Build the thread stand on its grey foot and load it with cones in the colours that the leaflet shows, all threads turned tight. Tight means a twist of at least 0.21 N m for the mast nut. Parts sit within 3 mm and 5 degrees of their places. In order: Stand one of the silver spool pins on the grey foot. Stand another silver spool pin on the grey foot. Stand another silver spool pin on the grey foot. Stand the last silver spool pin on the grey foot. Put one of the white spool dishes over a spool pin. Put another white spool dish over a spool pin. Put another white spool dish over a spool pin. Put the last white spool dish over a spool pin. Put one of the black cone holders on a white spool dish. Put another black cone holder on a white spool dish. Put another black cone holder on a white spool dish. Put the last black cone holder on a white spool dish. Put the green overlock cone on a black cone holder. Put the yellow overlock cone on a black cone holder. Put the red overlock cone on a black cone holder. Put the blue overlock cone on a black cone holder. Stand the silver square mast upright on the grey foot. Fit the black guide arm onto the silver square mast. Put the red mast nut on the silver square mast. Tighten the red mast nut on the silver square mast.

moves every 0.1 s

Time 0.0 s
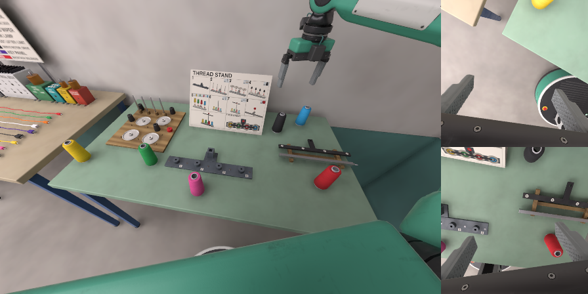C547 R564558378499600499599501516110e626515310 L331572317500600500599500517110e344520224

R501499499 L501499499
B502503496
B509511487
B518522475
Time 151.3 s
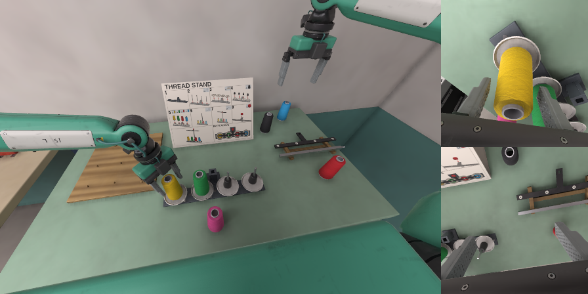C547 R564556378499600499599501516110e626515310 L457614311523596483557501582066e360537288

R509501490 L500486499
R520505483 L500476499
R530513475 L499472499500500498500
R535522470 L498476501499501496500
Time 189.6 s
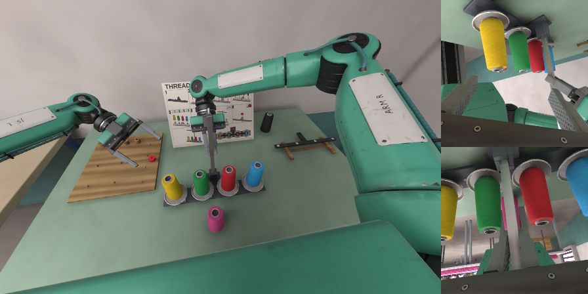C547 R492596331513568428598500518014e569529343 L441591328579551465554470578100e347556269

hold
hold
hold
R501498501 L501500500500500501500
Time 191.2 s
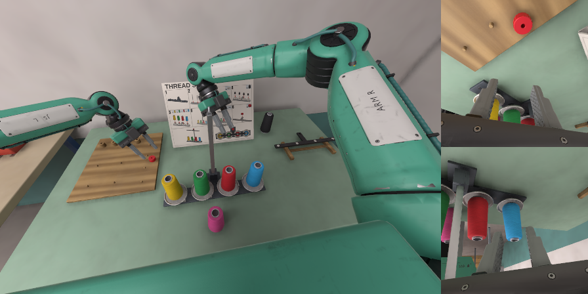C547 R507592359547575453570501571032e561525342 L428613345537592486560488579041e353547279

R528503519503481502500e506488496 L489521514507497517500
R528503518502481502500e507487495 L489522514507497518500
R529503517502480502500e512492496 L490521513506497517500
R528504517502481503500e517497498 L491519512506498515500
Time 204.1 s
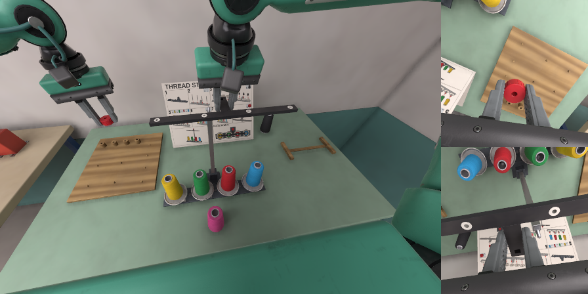C547 R501549330495596528401500483021e596493316 L420563333500600500411500454027e357511265

L501482493499480500500
L501482493499480500500
L501482492500481500500
L501481492500481500500
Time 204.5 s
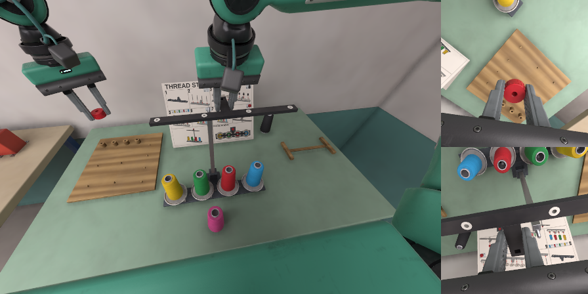C547 R501549330495596528401500483021e596493316 L420556330500600500428500431027e358507262

L501481492500481500500
L501482492500481500500e505488492
L501483492500480500500
L501484492500481500500
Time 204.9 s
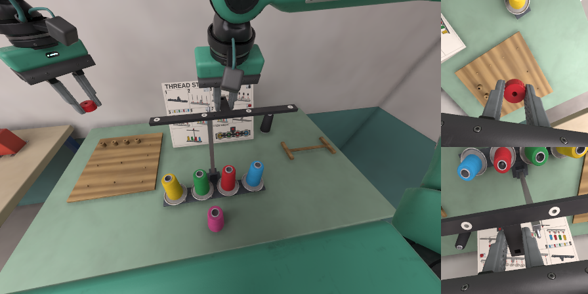C547 R501549330495596528401500483021e596493316 L420549328500600500450500413027e359502258

L501487492500483500500
L501491493499487500500
L501495495500492500500
L501498498500497500500
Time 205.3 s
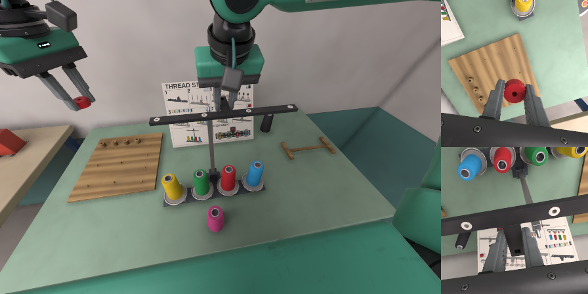C547 R501549330495596528401500483021e596493316 L420546326500600500465500406027e360500256

hold
L501499499500500500500
hold
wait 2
R502500499
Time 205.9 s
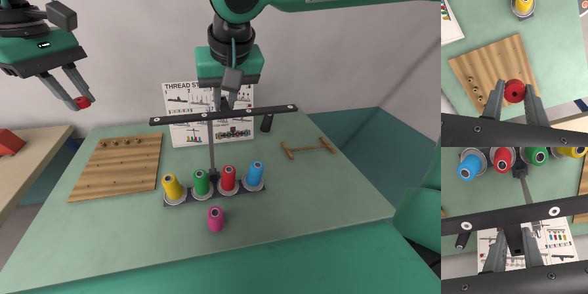C547 R501549330495596528401500483021e596493316 L420546326500600500465500406027e359500255

L502499499
R502499499
hold
hold
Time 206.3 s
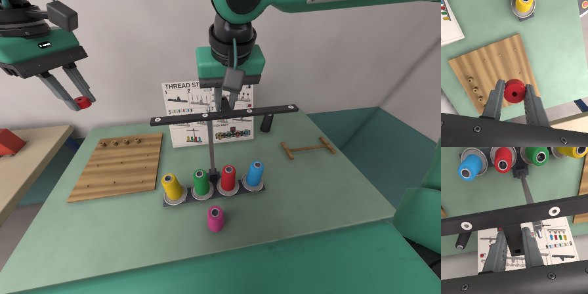C547 R501549330495596528401500483021e597493316 L420546326500600500465500406027e360500256

R490501496501499500500
R480503493
R477505493501498500500e476493506
R482506495
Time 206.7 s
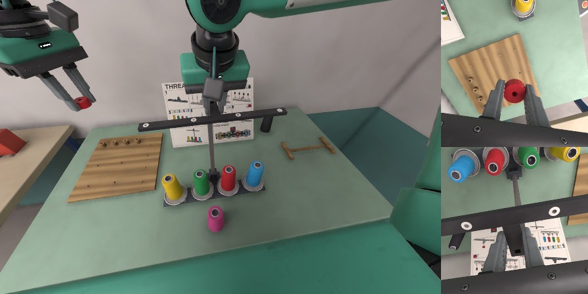C547 R494551328495595529402500481021e590492317 L420546326500600500465500406027e360500256

R491509497
R498511498
R502512498
R502512498
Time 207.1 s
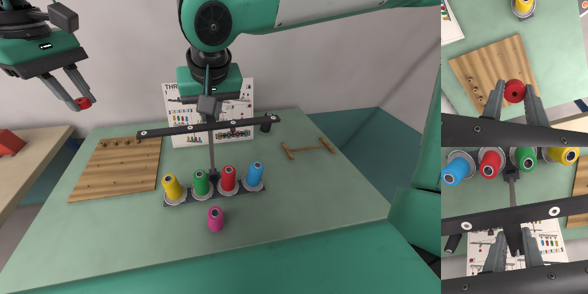C547 R492556328494595529402500481021e587492319 L420546326500600500465500406027e360500256

R501507499
hold
hold
hold
R501499499500500500500
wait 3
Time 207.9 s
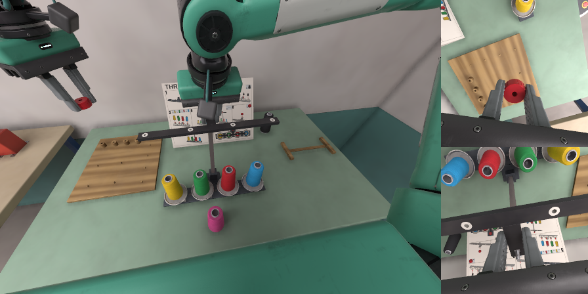C547 R492557328494595530402500481021e587493320 L420546326500600500465500406027e360500256

R501500499500500500517
hold
hold
R501499499
